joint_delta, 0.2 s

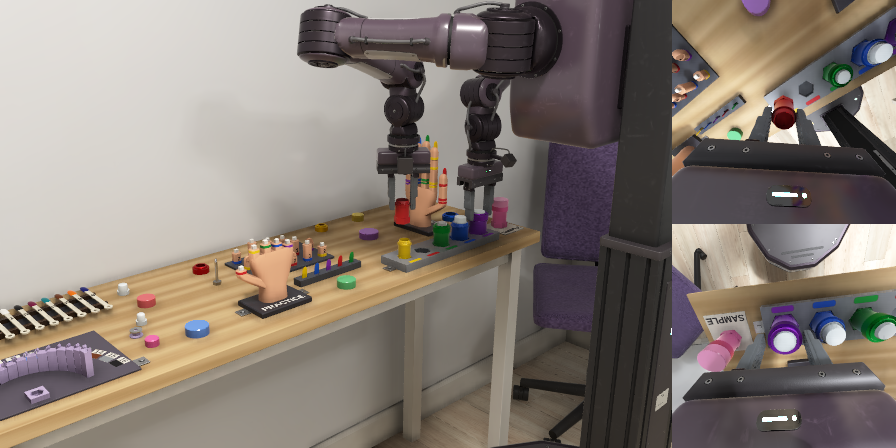R joints 93 30 -124 113 -58 -10 -8, 366 -119 825, 0 0 -100, 4 100 0, 55. L joints 93 36 -110 116 -72 -6 128, 389 121 892, 0 0 -100, -64 -77 0, 34. Torso joints 757. Base. Camera -686 1259 1364, 71 -63 -31, -66 -75 -1

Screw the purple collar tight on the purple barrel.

R507497491504508497450489 L499499499499501499500496 B500500500
